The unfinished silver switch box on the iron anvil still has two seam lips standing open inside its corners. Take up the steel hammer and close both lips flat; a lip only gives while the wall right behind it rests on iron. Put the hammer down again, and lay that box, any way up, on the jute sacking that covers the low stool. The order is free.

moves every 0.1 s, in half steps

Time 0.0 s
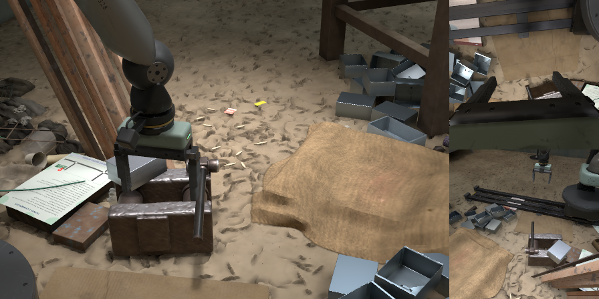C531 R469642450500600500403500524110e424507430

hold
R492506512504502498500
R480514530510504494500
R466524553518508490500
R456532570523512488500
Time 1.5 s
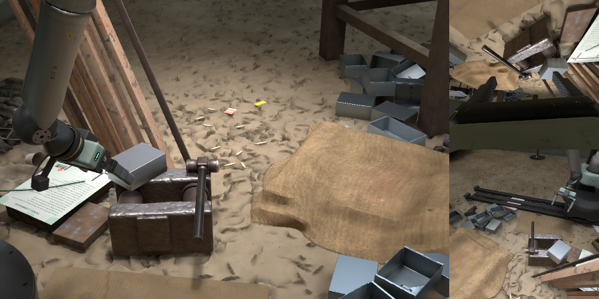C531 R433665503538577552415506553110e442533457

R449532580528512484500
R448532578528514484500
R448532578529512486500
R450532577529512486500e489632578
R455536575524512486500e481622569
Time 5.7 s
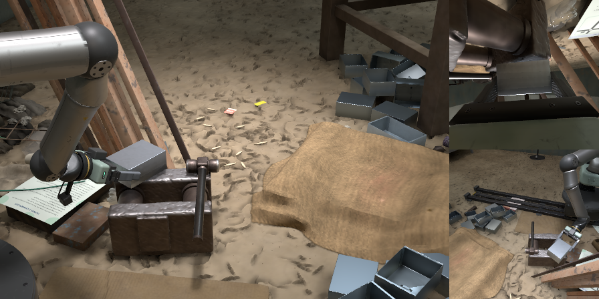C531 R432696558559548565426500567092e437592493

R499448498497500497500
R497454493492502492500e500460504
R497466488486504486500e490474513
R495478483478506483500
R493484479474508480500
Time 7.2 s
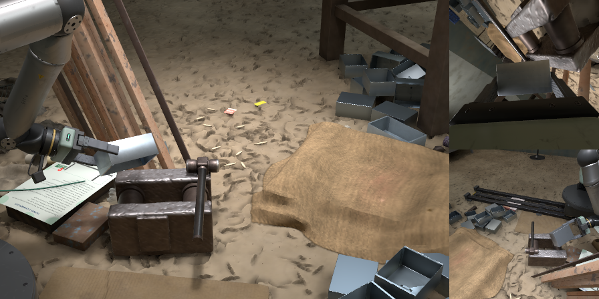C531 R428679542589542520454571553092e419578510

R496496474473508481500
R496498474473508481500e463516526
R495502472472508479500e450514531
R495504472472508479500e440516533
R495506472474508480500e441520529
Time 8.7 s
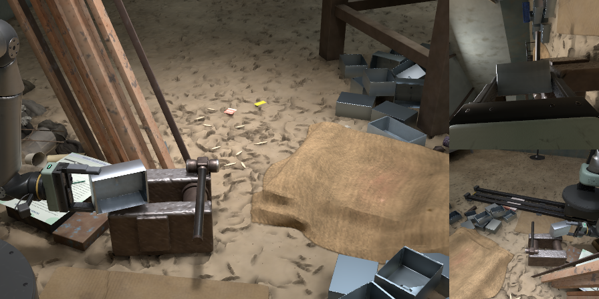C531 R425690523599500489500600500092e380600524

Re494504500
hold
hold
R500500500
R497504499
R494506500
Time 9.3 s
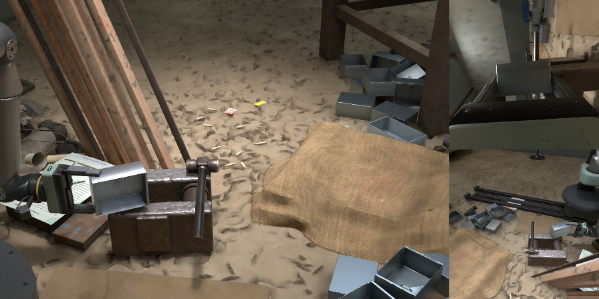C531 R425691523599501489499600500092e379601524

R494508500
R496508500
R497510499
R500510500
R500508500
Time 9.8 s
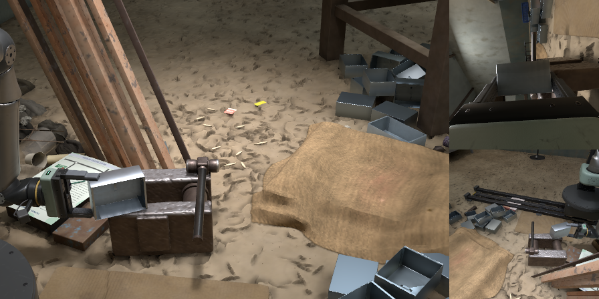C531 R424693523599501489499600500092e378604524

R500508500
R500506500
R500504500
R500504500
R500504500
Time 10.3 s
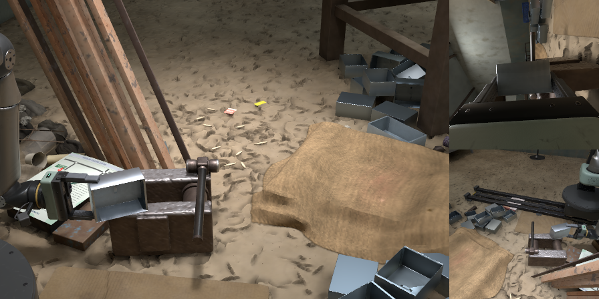C531 R423695523599499489501600500092e378606523

R500506500
R500500500500500500500
hold
hold
hold
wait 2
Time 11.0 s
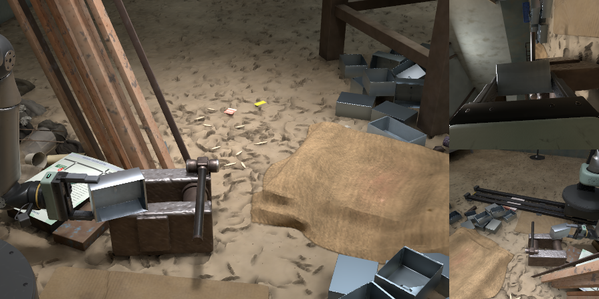C531 R423695523599499489501600500092e378606523

R500500500501500502518
hold
R500500500499500503500
hold
hold
hold
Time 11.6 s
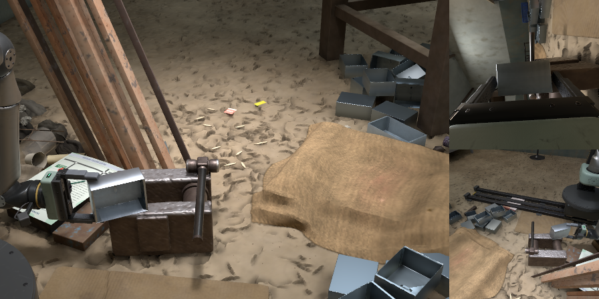C531 R423695523599501489499600500110e378605523

R488500503
R476500504
R463500505e463502505
R455496506e447494507
R463468505502498506500
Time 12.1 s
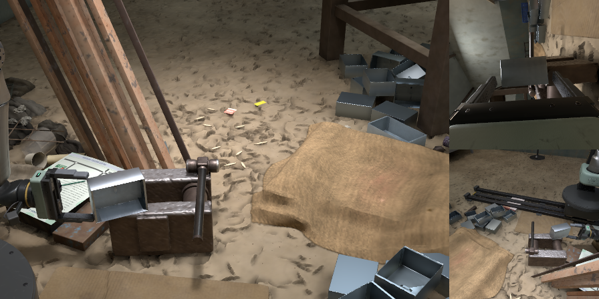C531 R417695524599501489499600500110e371605524

R477436503505496511500
R486416504504496514500
R493408503504496516500
R499410503505496517500
R508422503506496519500
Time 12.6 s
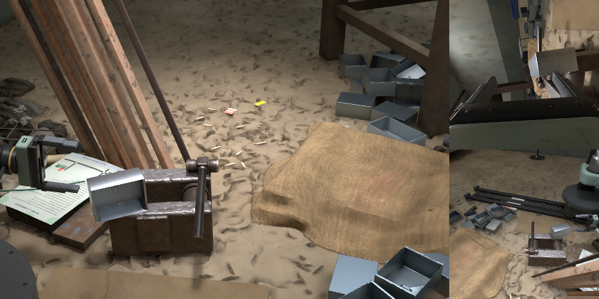C531 R412673525599515494485599504110e373575527

R519440505507494523500
R533458506509494527500e552406474
R544474508510492528500e562416468
R551484509509492531500e566426462
R553488508509492531500e564426456
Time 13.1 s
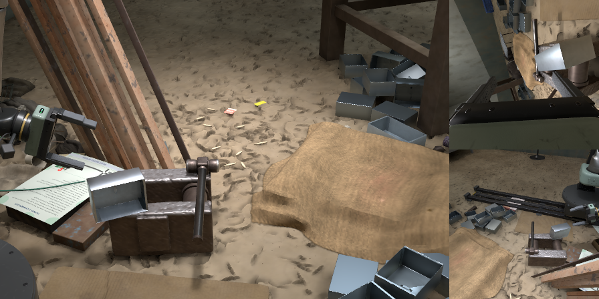C531 R422662527591541503459591509110e387550520

R554488510510490530500e566432451
R556488509511490532500
R553486508509490533500
R553486508509490533500
R552488511509492533500
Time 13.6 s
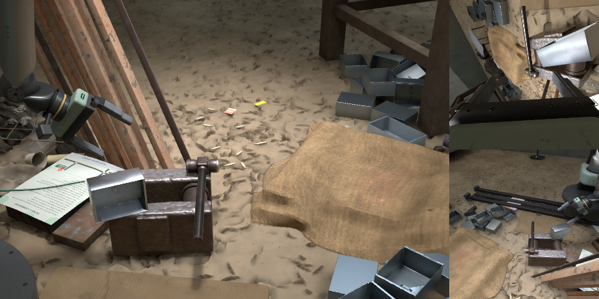C531 R437659529574566515433573512110e405532504

R551486509509492533500
R551486509511490532500
R555494512511490532500e557476429
R556506514509490533500
R556520516509490533500
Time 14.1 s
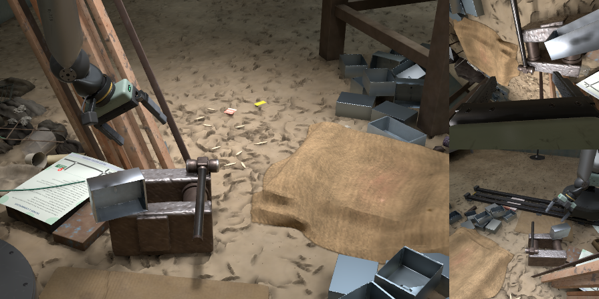C531 R452657532549583527413548511110e419523485

R558534519511492532500
R563550522511492532500
R566560523511490532500
R566566524510490530500
R565568525510492530500
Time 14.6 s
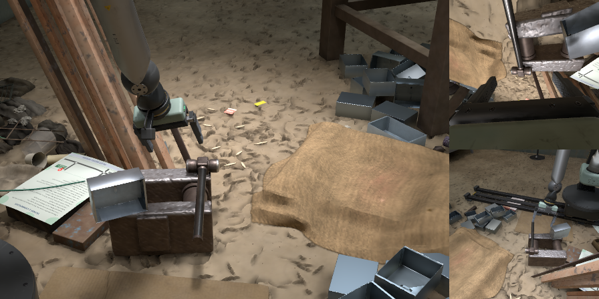C531 R467669538522590537402521507110e437539476

R559568527510492528500
R552566526508492525500
R534564529506496515500e517586519
R516562528503500507500e504574526
R503552527
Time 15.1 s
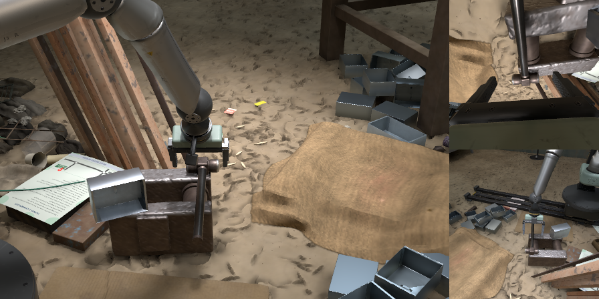C531 R480687545500590544400499501110e445563480

R501538519
R498518512
R499506503
hold
hold
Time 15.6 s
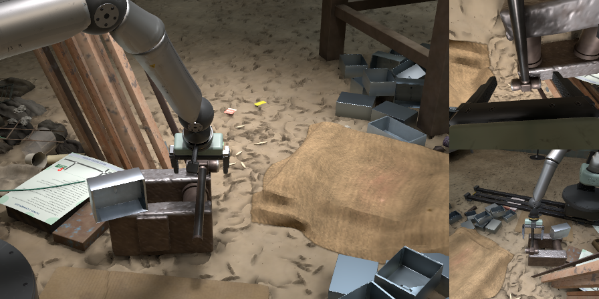C531 R480694548500590544400499502110e445569482

R502506504500500500460
R500514506500500500460
R499522509499500498460
R499526513499500498465
R500528515
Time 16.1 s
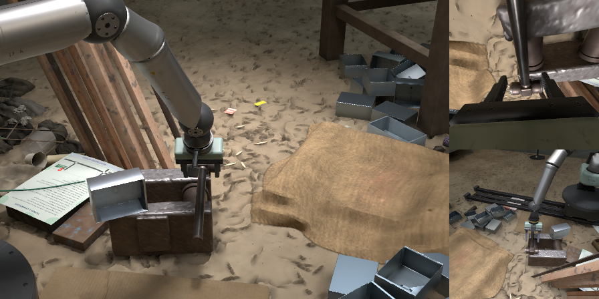C531 R481699551500590544400499502051e444573484

R499530513
R499530513
R500528515
R501524513501500497500
R501520508
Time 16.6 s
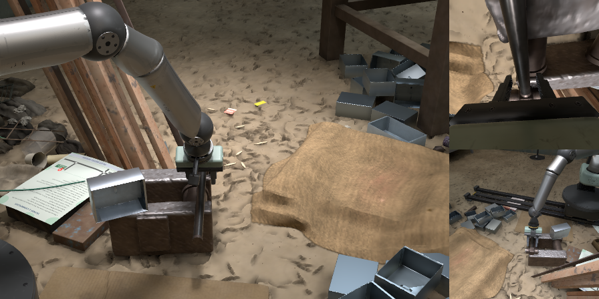C531 R481706555501590544400500502046e442582487

hold
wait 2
R500500500
R500500500500500500460
R500500500500500500460
R500500500500500500460
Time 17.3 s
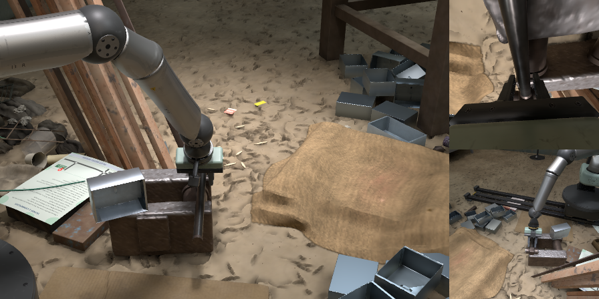C531 R480707555501590544400500502021e442584487

R500500500500500500479
hold
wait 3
R500480500
R500462500
R503448503
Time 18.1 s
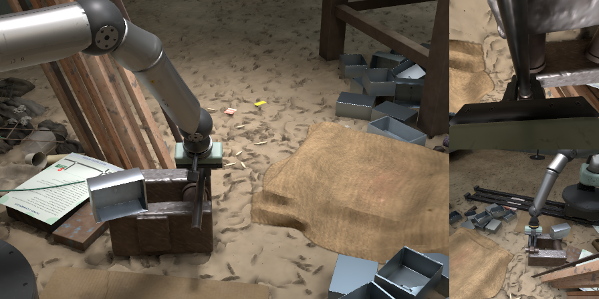C531 R480702555501590543400500502021e442580487

R503446501
R501462502
hold
hold
hold
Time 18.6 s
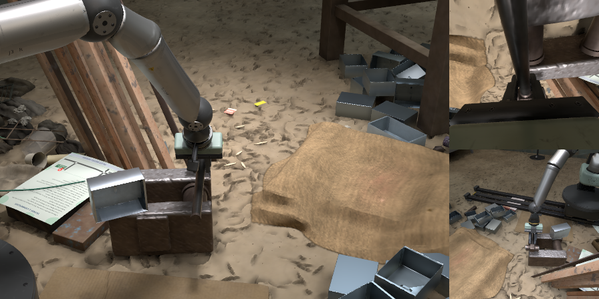C531 R480697555501590543400500502021e442574487

hold
hold
R500490500497494499500
R498486501493486499500
R496480502488478496500
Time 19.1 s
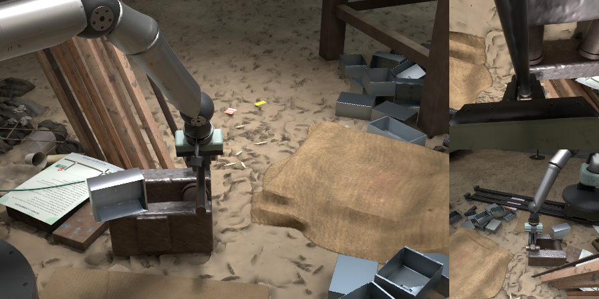C531 R480696555498592539400501494021e440573489

R494478500483474496500
R494474502481472497500
R496474502481472495500
R498476501482472492500
R496476502482472494500
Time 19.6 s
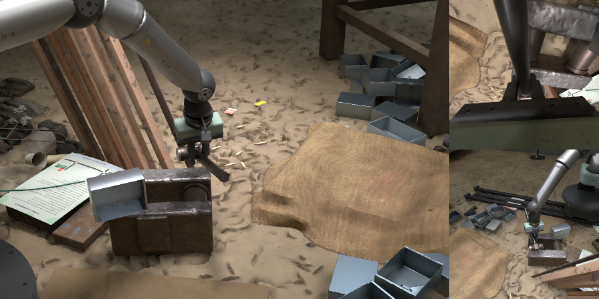C531 R479690555495598519406502467021e432572499

R496478502484472494500
R497478503484472492500
R499478503483472490500
R499480503485472489500
R499482503485472489500
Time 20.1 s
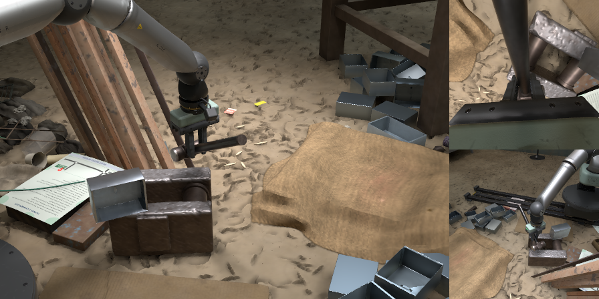C531 R478686555501600502419502442021e425572505

R500480504486472488500
R500482504486472486500
R499484503486472486500
R499486503488472486500e463494526
R502486504489472485500
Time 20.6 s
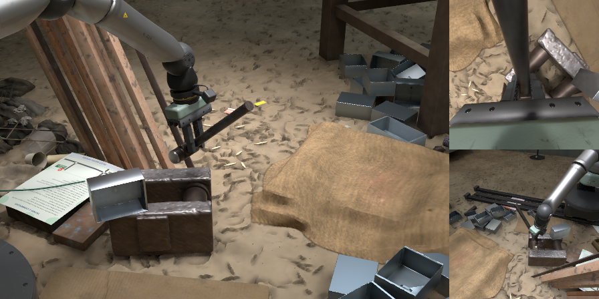C531 R478683556516598490438502422021e416571511

R499486507489472483500
R500486504489472483500
R499490507491472484500
R500492506490472482500
R500492506492472482500
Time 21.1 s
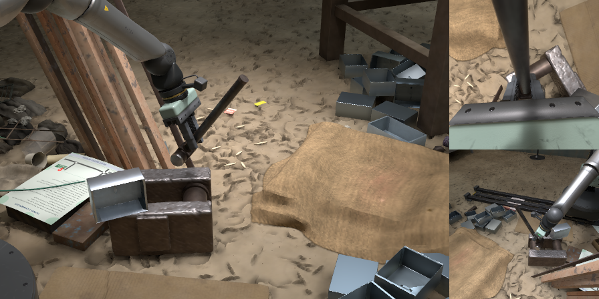C531 R478681558536592487462502407021e406570517

R500492506494472481500
R501494508494472481500
R498496510495472483500
R499498507496472480500
R499498509498472479500
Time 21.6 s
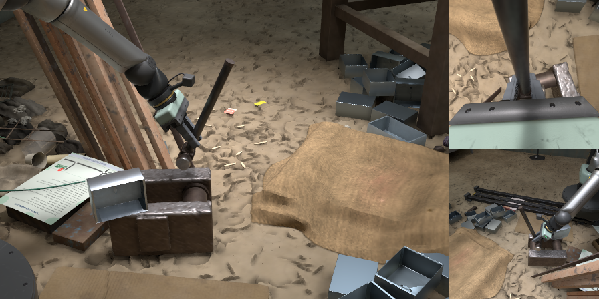C531 R479681560556583496489502401021e394570522

R498500510499472481500
R499500509499472481500
R499502509500472478500
R498504510502472480500
R496504510502472480500
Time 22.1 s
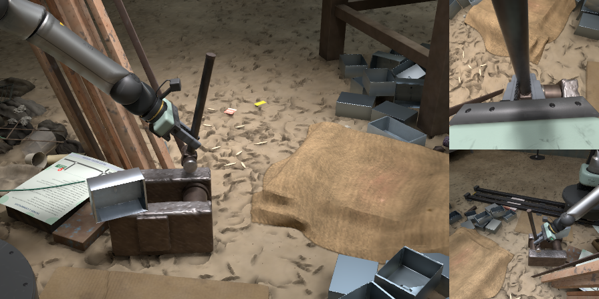C531 R479682563569571514517503402021e379578527

R498504510502474480500
R498504510505472481500
R498504510507472480500
R496506510507472480500
R496506510505474481500
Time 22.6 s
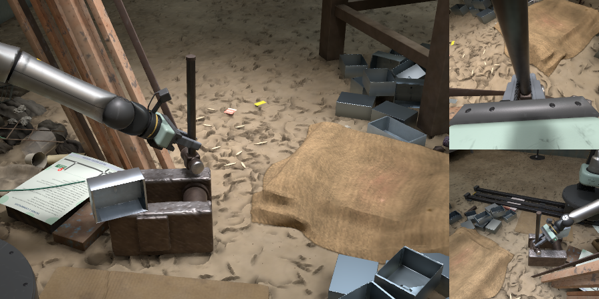C531 R478685566574556537544502410021e361601526

R497502508506478482500
R496502506505482485500
hold
hold
hold
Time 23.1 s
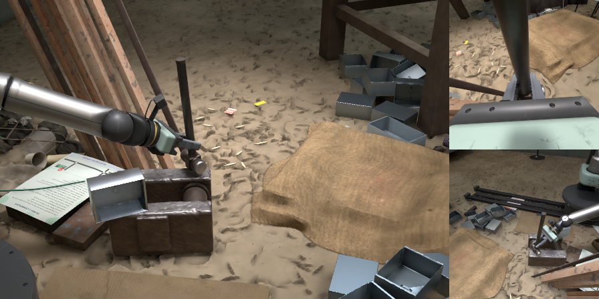C531 R477686567574549546553500415021e355616521

hold
R500496500
hold
R499502498497500503500
R497508499496500506500
R497510499496500506500
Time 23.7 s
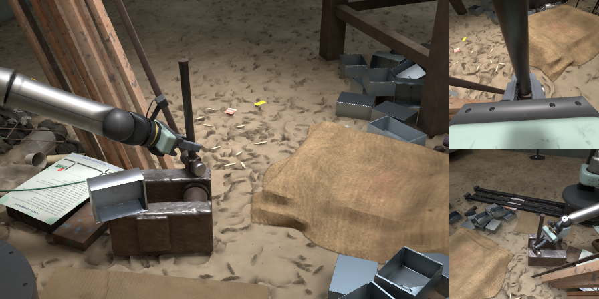C531 R477687567573552545552500415021e357614522

R497510499496500506500
hold
R498498501
hold
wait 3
R500498500
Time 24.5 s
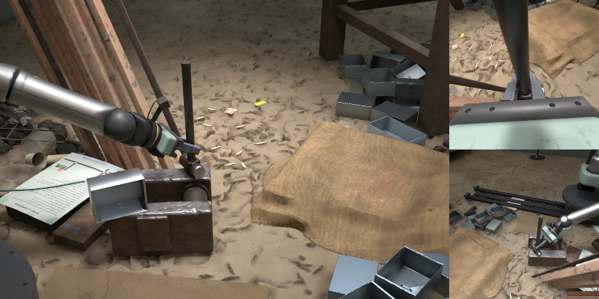C531 R477689567571555544553500415021e359612523

R499502498
R499502498
R498502501
R498500501
R499500498
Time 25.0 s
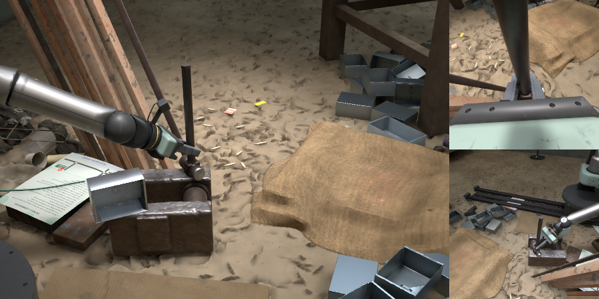C531 R477690567571554544552500415021e359613522

R500500500
R500502500
R499504498
R499496498
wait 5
R501502502500500500520
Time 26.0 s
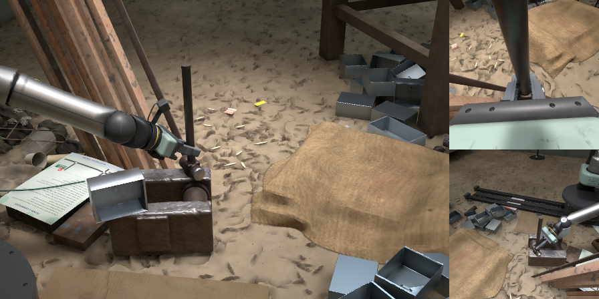C531 R477690567571554544553500415021e359613522

hold
hold
hold
hold
R500480500501500497500
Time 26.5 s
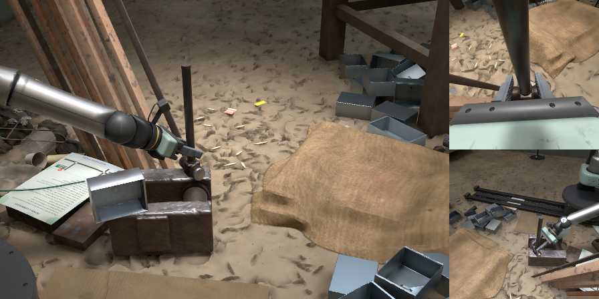C531 R477690567572554544553500415041e359613522

R503456501504500494500
R505434502506500489500
R506418504507500486500
R506410504509500485500
R506410504509500485500
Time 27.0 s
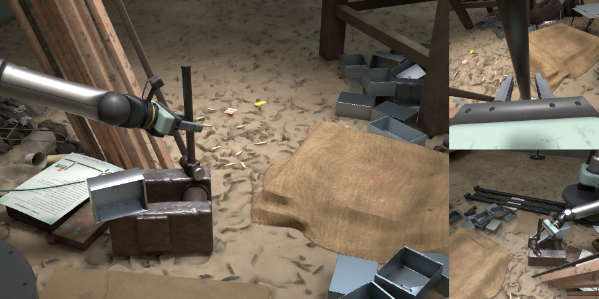C531 R478669568577543547553500415041e352610523

R508412503507500486500
R506412504508500488500
R505426502508500488500
R503448503507500491500
R503474501
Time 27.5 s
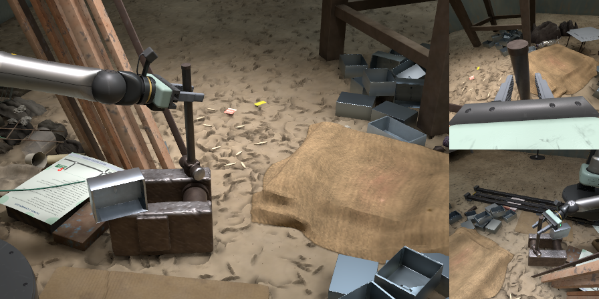C531 R480650569581532550553500415041e347607523

hold
hold
R500500500
R500500500499500498460
hold
R500500500500500500500
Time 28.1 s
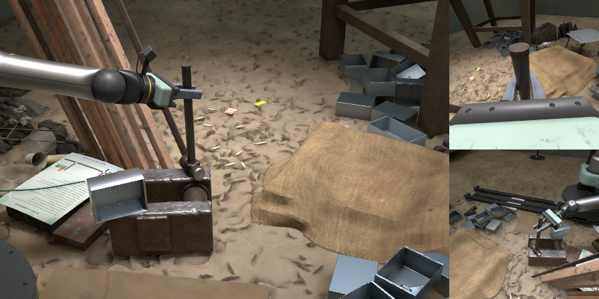C531 R480650569581531550553499415021e346607522

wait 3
R500504500
R500508500
R500512500
R500516500
hold
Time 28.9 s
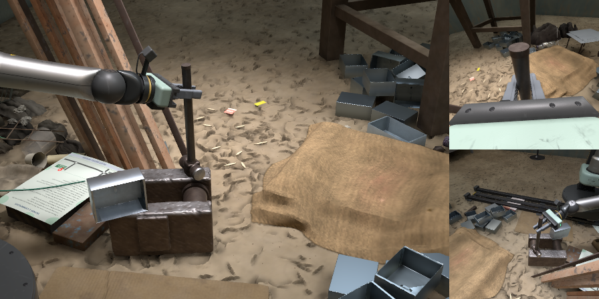C531 R480650569581531550553500415021e346608522

hold
R502524499
R502532499
R500538500
R500540500
